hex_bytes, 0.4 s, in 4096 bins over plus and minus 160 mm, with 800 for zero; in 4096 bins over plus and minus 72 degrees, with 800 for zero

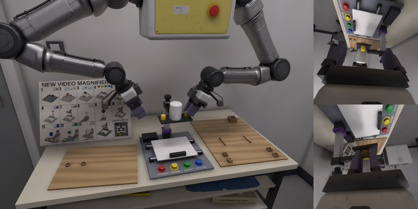R 146 364 751, -48 87 -10, 22 2 -97, 20. L -67 329 699, 48 87 13, -23 -2 97, 94. Base. Camera 584, 0 41 91, 100 -1 0

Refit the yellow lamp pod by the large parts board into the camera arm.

81A7FE832800800800D60800800800800800800011800800800
